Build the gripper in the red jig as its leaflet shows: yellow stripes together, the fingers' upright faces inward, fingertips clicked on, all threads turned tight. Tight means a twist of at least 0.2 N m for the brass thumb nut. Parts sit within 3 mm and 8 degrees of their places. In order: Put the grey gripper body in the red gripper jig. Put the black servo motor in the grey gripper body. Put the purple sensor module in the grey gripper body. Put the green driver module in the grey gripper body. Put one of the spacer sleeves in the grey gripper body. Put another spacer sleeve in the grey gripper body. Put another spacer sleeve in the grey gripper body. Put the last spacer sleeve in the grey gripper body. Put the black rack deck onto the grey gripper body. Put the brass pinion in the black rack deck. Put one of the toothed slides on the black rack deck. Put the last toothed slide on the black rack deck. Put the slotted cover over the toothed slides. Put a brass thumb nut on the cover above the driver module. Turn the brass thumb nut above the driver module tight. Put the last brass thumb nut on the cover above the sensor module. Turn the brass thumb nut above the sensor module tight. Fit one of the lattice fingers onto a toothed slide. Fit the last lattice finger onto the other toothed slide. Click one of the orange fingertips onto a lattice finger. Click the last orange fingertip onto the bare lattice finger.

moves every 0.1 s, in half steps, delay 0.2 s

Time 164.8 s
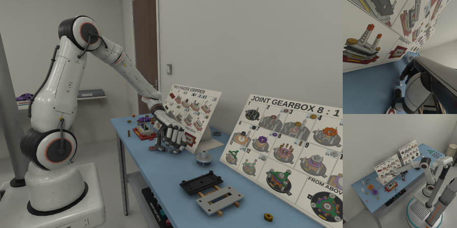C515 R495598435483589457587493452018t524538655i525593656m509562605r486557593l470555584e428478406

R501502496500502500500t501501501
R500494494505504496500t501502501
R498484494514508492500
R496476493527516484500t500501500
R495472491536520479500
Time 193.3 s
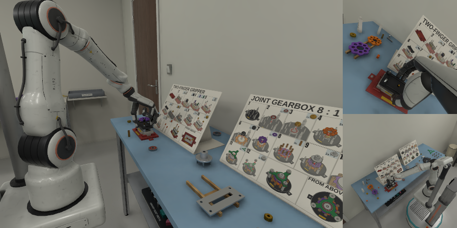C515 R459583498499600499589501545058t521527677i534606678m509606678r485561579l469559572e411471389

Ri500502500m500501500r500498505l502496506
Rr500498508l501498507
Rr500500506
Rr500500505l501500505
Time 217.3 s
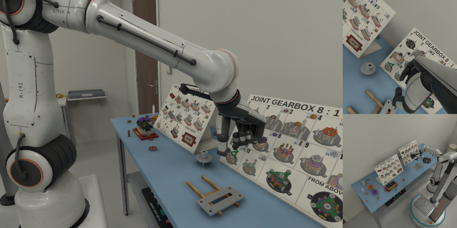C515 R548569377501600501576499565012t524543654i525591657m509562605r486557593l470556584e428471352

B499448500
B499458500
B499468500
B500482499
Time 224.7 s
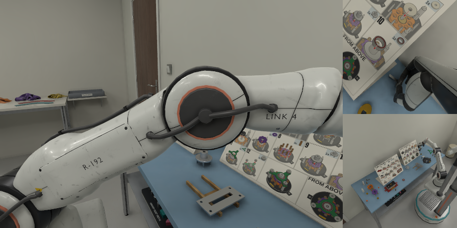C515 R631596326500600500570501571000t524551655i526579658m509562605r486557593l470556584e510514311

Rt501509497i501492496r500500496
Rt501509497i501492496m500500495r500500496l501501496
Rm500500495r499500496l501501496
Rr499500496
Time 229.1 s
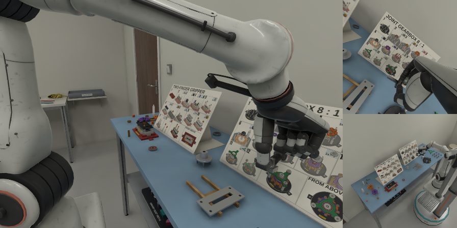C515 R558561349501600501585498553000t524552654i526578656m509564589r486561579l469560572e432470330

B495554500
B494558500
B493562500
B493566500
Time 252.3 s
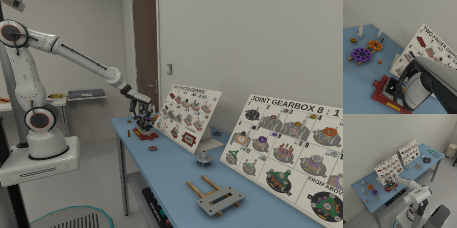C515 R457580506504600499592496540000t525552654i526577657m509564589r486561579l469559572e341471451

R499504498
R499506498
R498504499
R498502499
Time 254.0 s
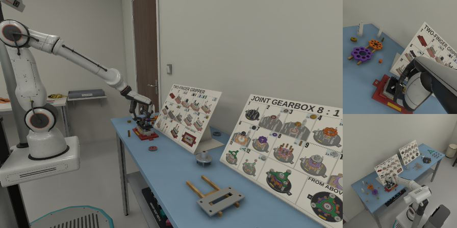C515 R457582506504600499592496540000t525550654i526579657m509564589r486561579l469559572e342471451

R500500500t500495500i499508499m500499505r500498503l501498503
Rt500496500m500499508r500499505l501497504
Rt500499500m500499508r500496507l501497507
Rt500501500i500501500m499500509r500498508l500499505
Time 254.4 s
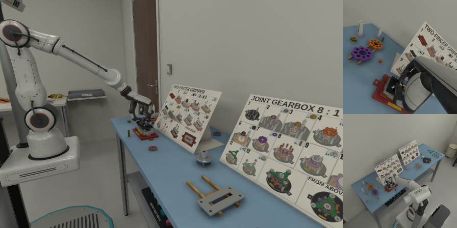C515 R457582506504600499592496540007t525545654i525586656m509563594r486559582l469557575e342471451

Rm499500503r500499506l500499503
Rt500501500m500500503r500501505l500500502
Ri500499500m500500503r500500503l501500502
Rm500499505r500500503l501500502
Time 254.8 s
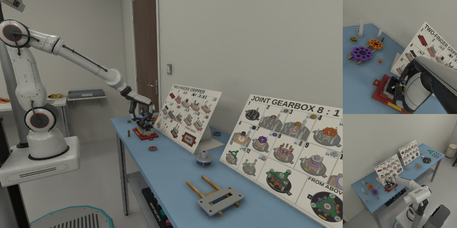C515 R457582506504600499592496540007t525546654i525587656m509562600r486557590l469556580e342471451

Rm500500503l501500503
R499496498m500500502
R499486498l500500502
R499476498
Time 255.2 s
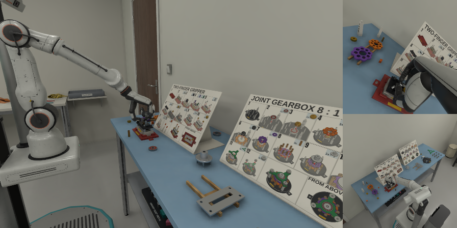C515 R457582506504600499592496540006t525547654i525587657m509561605r486557593l470556583e342471451

R498466501
R498456501
R499450498
R499450498500500500500
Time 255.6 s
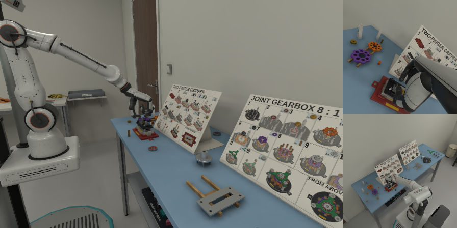C515 R457576506505600499592496540006t525547654i525587657m509561605r486557594l470556584e340471450

R500458500
R500472500
R499488498
hold
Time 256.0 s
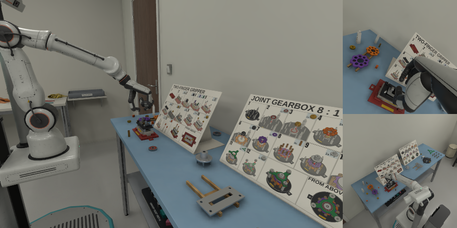C515 R457566506505600499592496540006t525547654i525587657m509561605r486557594l470556584e335472448

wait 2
R500498500t500497504i499504506m500500504
Rt500484516i497521518m499501522
Rt500466522i499541521m497525554
Rt499452517i505551512m496569565
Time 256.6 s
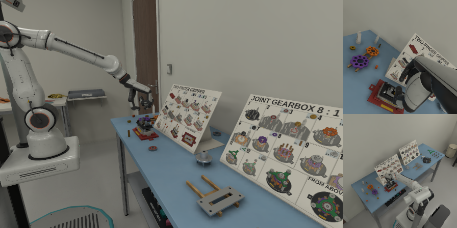C515 R457566506505600499592496540010t525545657i524590661m509561608r486557594l470556584e335472448

Rt499459506i510536502m498581546
Rt497475498i508513499m503559515
Rt498488497i505505499m504526500
Rt498494498
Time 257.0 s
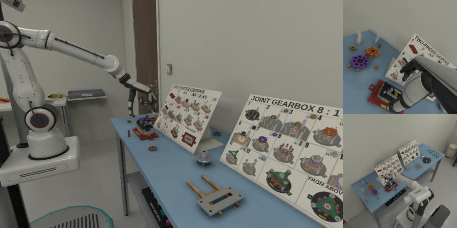C515 R457566506505600499592496540126t524493678i530646678m505634679r486557594l470556584e335472448

hold
hold
hold
hold
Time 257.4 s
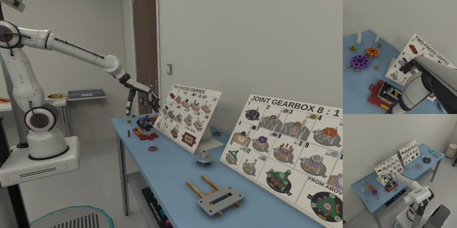C515 R457566506505600499592496540136t521485675i533647678m509649678r486557594l470556584e335472448

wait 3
R509498481500506500500t500509501i501497500m500496500
R520496461500512500500t500514501i501492500m500491500
R535492434500520500500t500516501i500490500m500488500
R546490412501528502500t500514500m500488500
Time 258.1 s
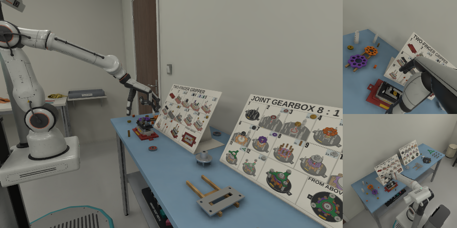C515 R458566503505600499593496537133t521490676i533642679m509646678r486557594l470556584e335472448

R554490397501534502500t500514500i500492499m500488500
R559488387498536501500t500515500i500490499m500488500
R559488385496536501500t500515500i500489500m500488500
R559486385496536501500t500512500i500488500m500488500
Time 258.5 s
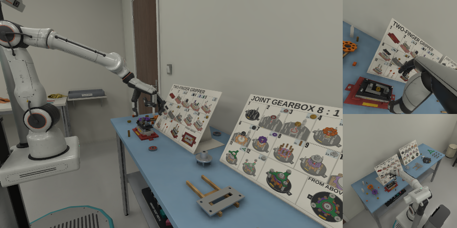C515 R469564484503600500599497517100t522509676i533631678m509630678r486557594l470556584e337471451

R559486385498536499500t500502500i500487500m500488500
R558484384498538499500t500501500i500488500m500489500
R557484386496538499500t500501500i500495500m500495500
R559482385496536499500i500497500m500497500
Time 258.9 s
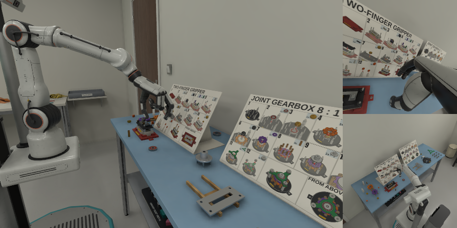C515 R482561460501600500599499490073t522521676i533615678m509615678r486557594l470556584e346470454

R559484385496536499500t500499500
R556488384496536499500t500504500i500496500m500496500r500500498l501500499
R556492384496534499500t500501500i500499500m500499500r499500500l501500500
R556494384496534499500t500507500i500497500m500497500r500500499l500500499
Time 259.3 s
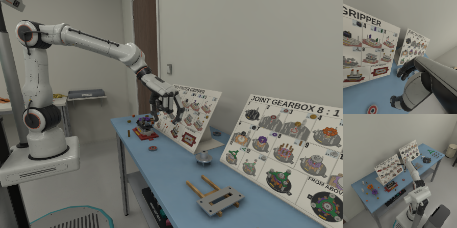C515 R495558435500600500593500463067t522521676i533610678m509610678r486557594l470556584e359471453

R558498382498534499500t499500500i500501500m500502500r500500501l500500501
R556502384498532499500t500499500
R556506382498530499500m500502500
R556510384498530499500
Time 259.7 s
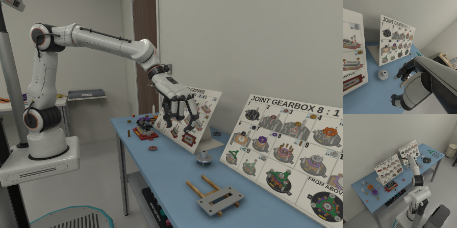C515 R509557407499600500579501439063t521525676i533609678m509609678r486557593l470556585e380476447

R556516382498530499500
R556522384497530497500
R555528387497528497500
R551536394497526497500
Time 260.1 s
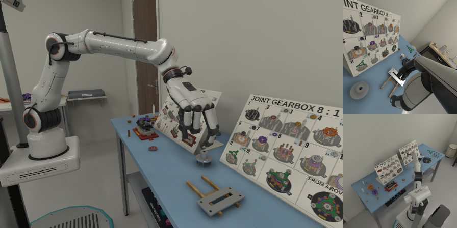C515 R520560384499600501566502425065t521523676i533609678m509610678r486557594l470556585e395484440

R543548411497522497500
R533554432497516497500
R518548462497510497500
R508538483
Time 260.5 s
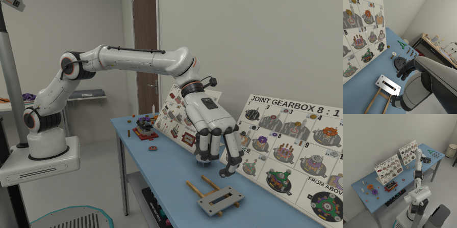C515 R531569363499600502551502414065t521523676i533609678m509610678r486557594l470556585e412502429

R503520497
R500506500
hold
R496496501498500501500
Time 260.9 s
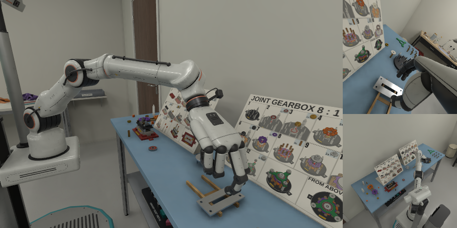C515 R533577360500600501549500413065t521523676i533609678m509610678r486557594l470556585e416508426

hold
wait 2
R498498501
hold
hold
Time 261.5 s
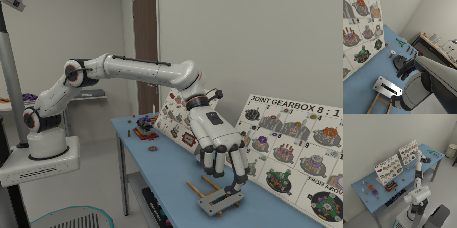C515 R533576359500600500549500413065t521523676i533609678m509610678r486557594l470556585e416508426

hold
hold
hold
hold
R495496504
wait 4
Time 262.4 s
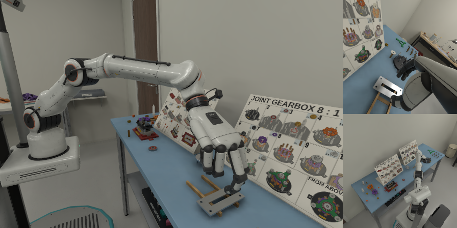C515 R532576360500600500549500413065t521523676i533609678m509610678r486557594l470556585e416507426

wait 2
R502516501
R507538504500498500500
R507560504500496500500
R503562503
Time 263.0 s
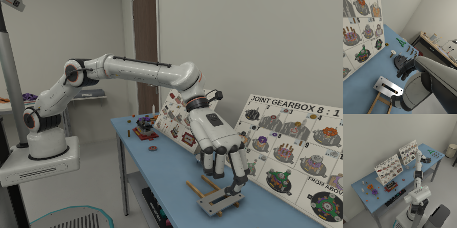C515 R533579360500600500549500413065t521523676i533609678m509610678r486557594l470556585e416508426

R500554500
R498534501
R496516501
hold
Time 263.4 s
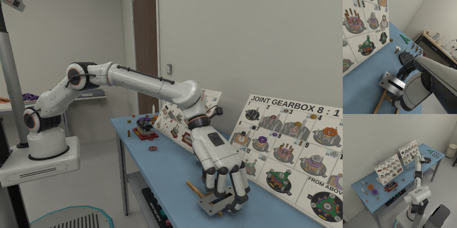C515 R534592360500600500551500414065t522523676i533609678m509610678r486557594l470556585e418511426

R498500501
Rt500503500i500497500m500497500
Rt500505500i500495500m500495500
Rm500495500
Rt500505500i500495500m500495500
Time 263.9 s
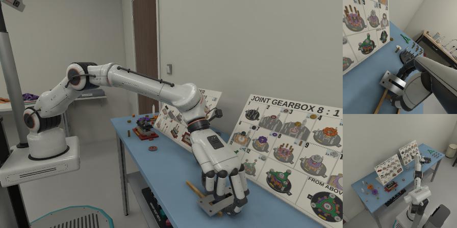C515 R534593360500600500550500414063t521524676i533608678m509608678r486557594l470556585e418511426

Rt500504500i500496500m500496500
Rt500501500i501500500m500499500
Rt500506499i500499499m500498499r500500498l500500498
Rt501512498i499496499m500496498r500500496l501500496
Rt501516498i499494499m500494498r500500496l501501496
Rt501514498i499494499r500500496l501501496
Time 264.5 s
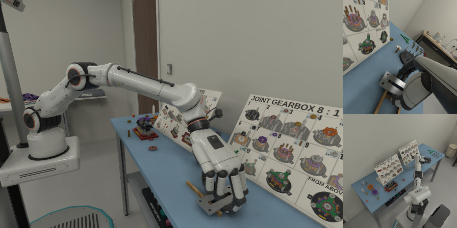C515 R534593360500600500550500414056t521526677i534604678m509604678r486557593l470556584e418511426

Rt501514498i499492499m500493498r500500496l501501496
Rr500500496
Rr500501496l500501497
R498498501r500501496l500501497
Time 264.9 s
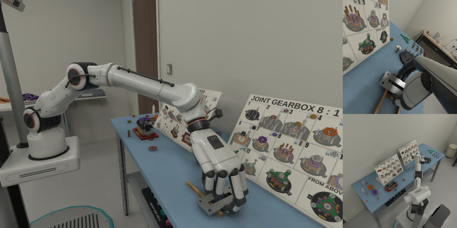C515 R534593360500600500550500414053t522529676i533603678m509603677r486557588l470557579e418511425

R498484501
R499466502r499501496l500501497
R494442508500498500500
R488430518500494500500
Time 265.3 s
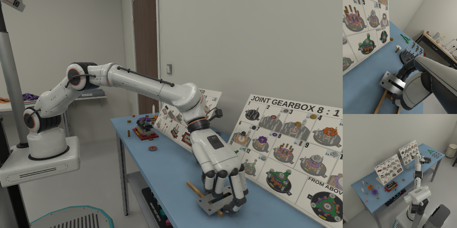C515 R534592360500600500550500414053t522529676i533603678m509603677r486558583l470558575e418511426

R475426543500488500500t500514498i500493499r500502499l500501499
R462426571500480500500
R449432591500474500500
R442442604502470501500r499502499
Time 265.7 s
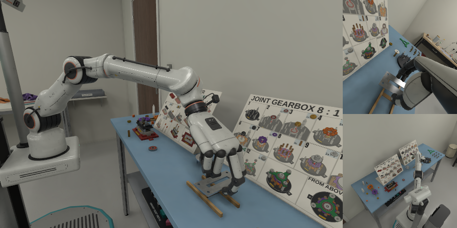C515 R532579365500600500554500416053t522529676i533603678m509603677r486559580l469559573e413503428

R440452609503466503500
R441458613503464503500
R440464611503466503500
R439466613503464503500
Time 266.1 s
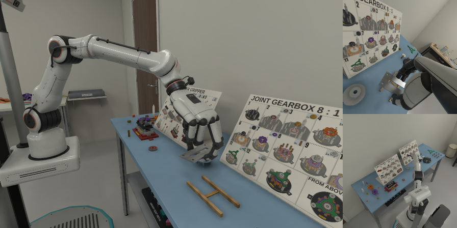C515 R520566386500600500572500430053t521528676i534603678m509603677r485561579l469560572e395485439

R439466613502462501500
R438470611502462501500
R441474613503462503500
R441478613503462503500
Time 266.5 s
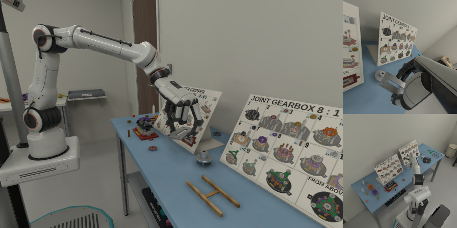C515 R507559410500600499588500452053t521528676i534603678m509603677r485561579l469560572e377475447

R441482613503460503500
R441486613502460501500t502514498m499493499
R439490615502462501500
R438494618505464503500
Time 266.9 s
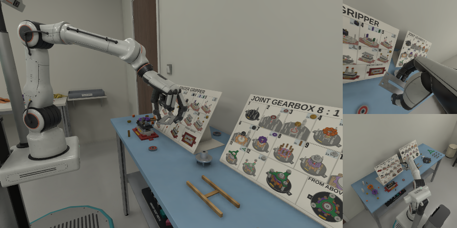C515 R494554434500600498598500479053t521528676i534603678m509603677r485561579l469560572e360471453

R438500618505464503500
R440504617505464503500
R440508617505466503500
R441514615505468503500
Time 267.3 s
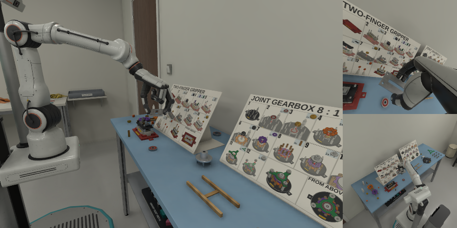C515 R481553459500600498600500507053t522528677i534603678m508603678r485561579l469560572e346470454

R441526613505468503500
R444534603505470503500
R454548586505474503500
R469552561504482501500
